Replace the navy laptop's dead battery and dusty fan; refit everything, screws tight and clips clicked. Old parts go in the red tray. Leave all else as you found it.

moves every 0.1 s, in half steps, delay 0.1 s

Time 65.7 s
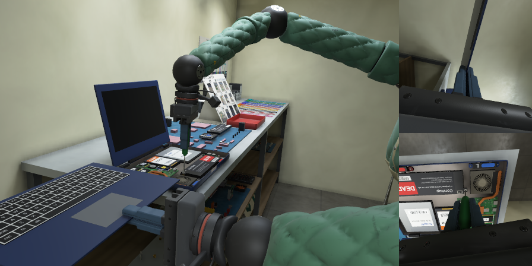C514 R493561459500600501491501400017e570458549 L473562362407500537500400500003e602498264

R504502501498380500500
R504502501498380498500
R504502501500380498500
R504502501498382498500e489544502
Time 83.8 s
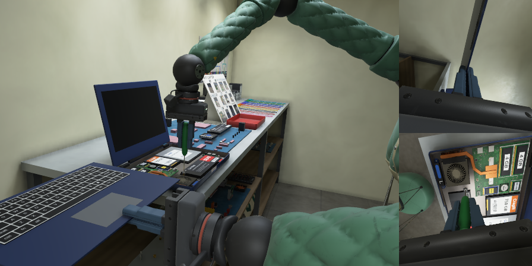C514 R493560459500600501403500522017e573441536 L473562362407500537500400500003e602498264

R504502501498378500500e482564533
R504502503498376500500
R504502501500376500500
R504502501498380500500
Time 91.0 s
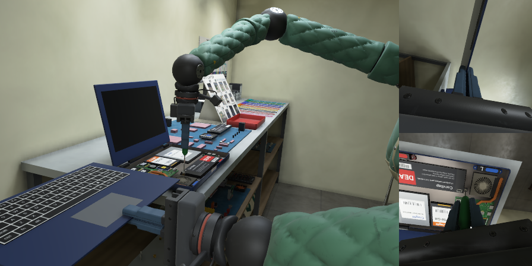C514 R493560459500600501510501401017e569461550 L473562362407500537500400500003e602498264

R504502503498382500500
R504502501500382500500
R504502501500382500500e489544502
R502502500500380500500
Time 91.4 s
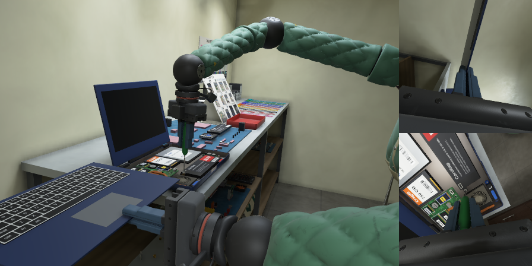C514 R493560459500600500581500441017e569469555 L473562362407500537500400500003e602498264

R502502502500380498500
R504502503500382500500e490540498
R504502503498382500500
R504502503500382500500
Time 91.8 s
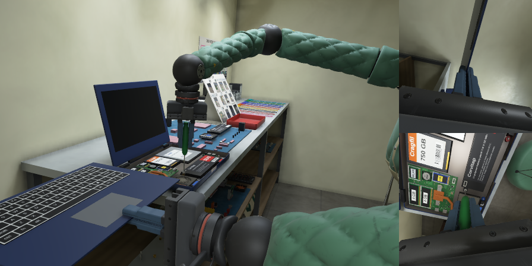C514 R493560459500600500598500522017e568474557 L473562362407500537500400500003e602498264

R502502500500386500500e491532492
R502502500500388500500
R502502500500386500500
R504502501500388500500
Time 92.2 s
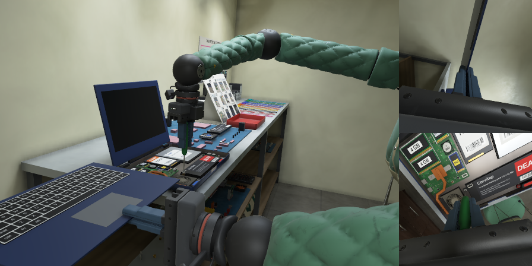C514 R493560459500600500550500587017e568479558 L473562362407500537500400500003e602498264

R504502501500386500500e492526490
R504502501500384500500
R504502501500386500500
R504502501500398500500
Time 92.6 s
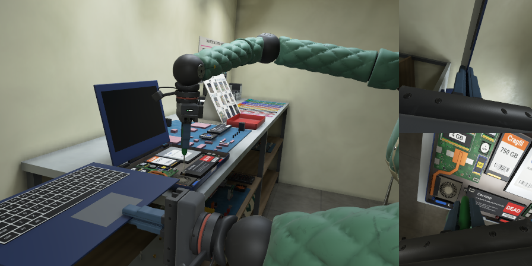C514 R493560459500600500471500596017e568482559 L473562362407500537500400500003e602498264

R502502500500436500500
R502502500500474500500
hold
hold
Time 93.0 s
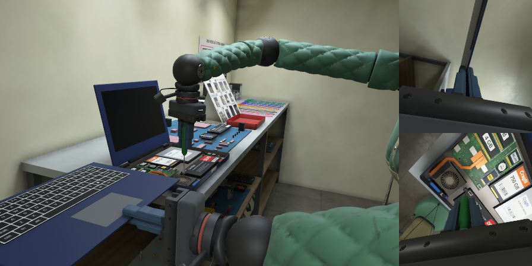C514 R493560459500600501430500572017e568485559 L473562362407500537500400500003e602498264

R504496503
R502490502498508500500
R502482502498548500500
R500480502500590500500e495484483
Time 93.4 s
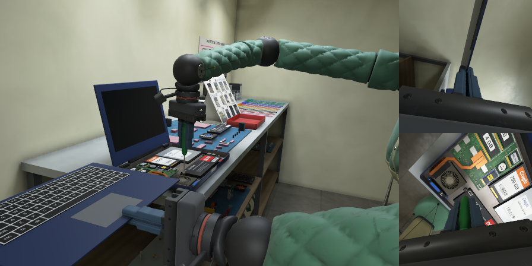C514 R493560459500600500431500573017e568485560 L473562362407500537500400500003e602498264

R498484502500612500500e494478479
R496490501500618500500
R493496503500616500500
R491498505500614500500
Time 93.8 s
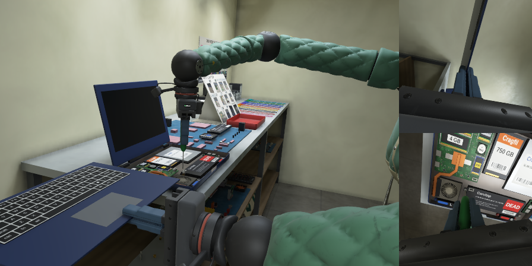C514 R492557459500600500487500599017e568480559 L473562362407500537500400500003e602498264

R489496504500614500500
R487496506500616502500e490490474
R485496505500618502500e491486472
R485496505500622502500e491488472
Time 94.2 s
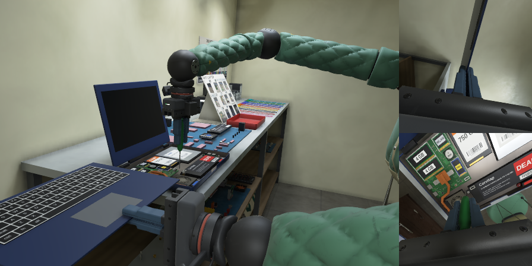C514 R489558460500600500572500570017e568477557 L473562362407500537500400500003e602498264

R483496505500622500500e491490470
R481496507500624500500e490486466
R481498507500622500500
R481494505500622502500
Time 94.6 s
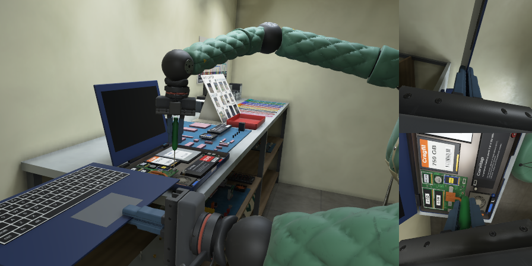C514 R485558461500600500599500489017e567472553 L473562362407500537500400500003e602498264

R483496507500624502500
R485496505500620500500
R483496505500622500500e490488462
R483496503500622500500e491480456
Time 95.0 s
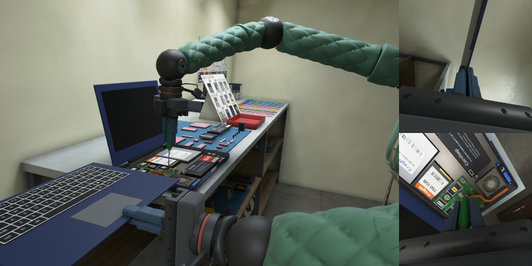C514 R480558462500600500556500417017e567468549 L473562362407500537500400500003e602498264

R485496505502622500500e491484458
R487496506502624500500e493486460
R491498505500622502500e491488460
R491500505500622502500e493488460
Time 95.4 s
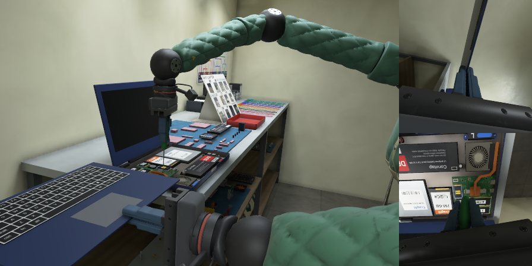C514 R477558462500600500471500404017e567461543 L473562362407500537500400500003e602498264

R493500503500624500500e493486456
R498502502500622500500
R500500502500624500500
R502500500500622500500
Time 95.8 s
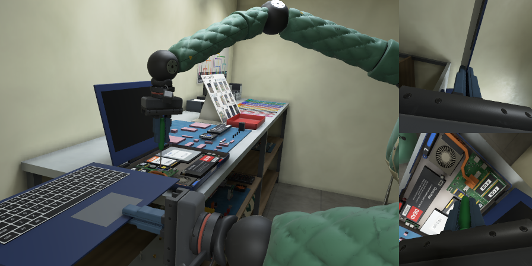C514 R475559463500600500408500461017e567455537 L473562362407500537500400500003e602498264

R504500501500590500500
R504498503500546500500
hold
hold
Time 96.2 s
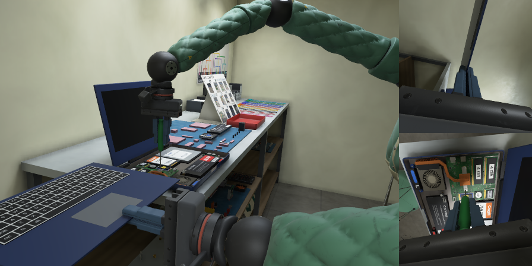C514 R475559463500600500403500523017e568450532 L473562362407500537500400500003e602498264

R502498500500506500500
R504498499500540500500
R504500499500572502500
R504500501500558502500
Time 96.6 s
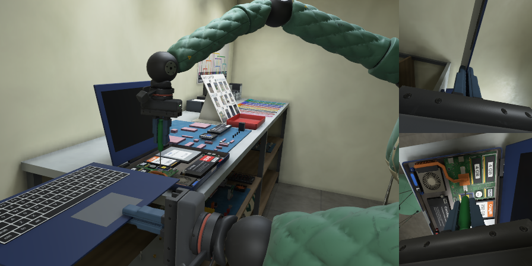C514 R475560463501600500404501528017e568449531 L473562362407500537500400500003e602498264

R504502503
R502504502
R502506502500492500500
R502502500500452500500
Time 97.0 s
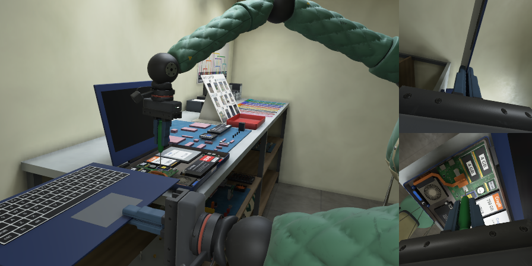C514 R475561463500600500418500557017e568447529 L473562362407500537500400500003e602498264

R504502501500406500500
R504502501500380500500
R504502503498374500500e483558526
R504502503498378500500
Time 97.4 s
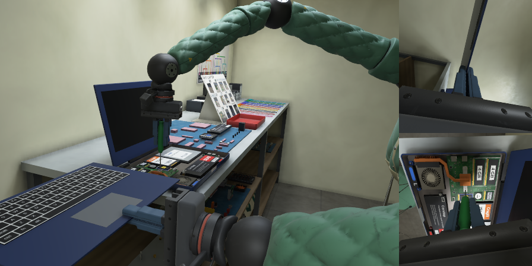C514 R475561463500600501400500506017e567452533 L473562362407500537500400500003e602498264

R502502500498380500500
R502502500500382500500
R502502500498380500500
R504502501498380500500
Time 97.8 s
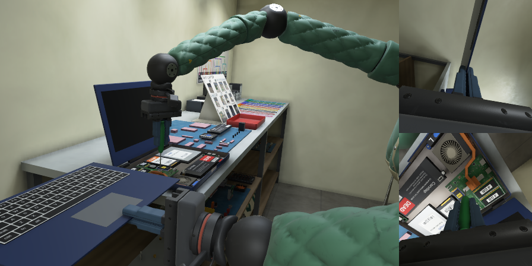C514 R475561463500600501431501428017e566460540 L473562362407500537500400500003e602498264

R504502501498382500500
R504502501498382500500e489546504
R504502501498384500500
R504502501498380500500
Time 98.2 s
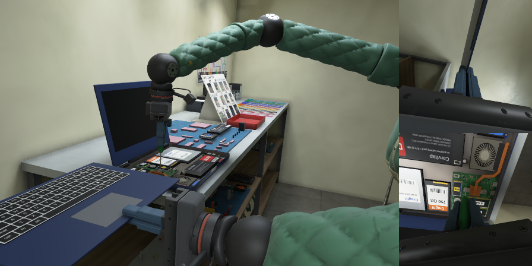C514 R475561463500600501508501400017e565467544 L473562362407500537500400500003e602498264

R504502501498380500500
R502502500498380498500
R502502500500382500500e489542494
R504502501498382500500
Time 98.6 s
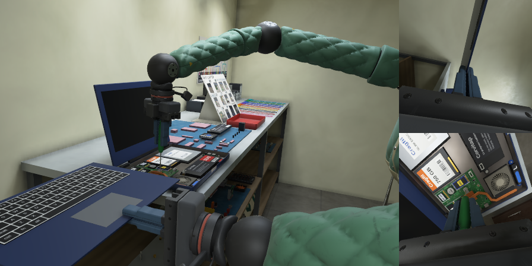C514 R475561463500600501580500441017e565474547 L473562362407500537500400500003e602498264

R504502501498382500500
R504502501498382500500e491538494
R504502501498380500500
R504502501498380500500
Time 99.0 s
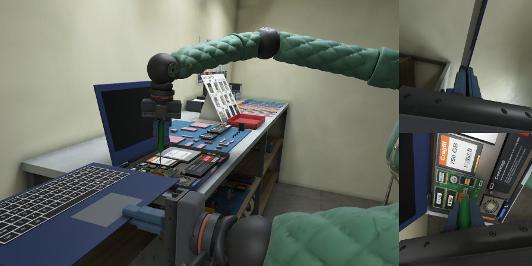C514 R475561463500600501598500520017e564478549 L473562362407500537500400500003e602498264

R504502501498380500500
R504502501500382500500e490558496
R504502501500384500500
R502502500500384500500
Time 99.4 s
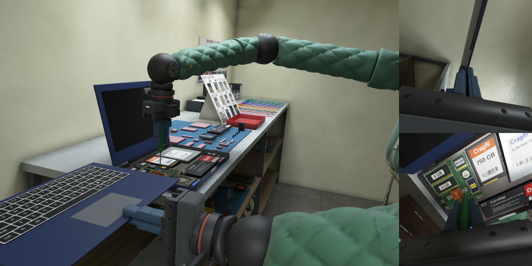C514 R475561463500600500550500587017e564484551 L473562362407500537500400500003e602498264

R502502500498386498500
R504502501498388500500
R504502501498420500500
R504502501498460500500
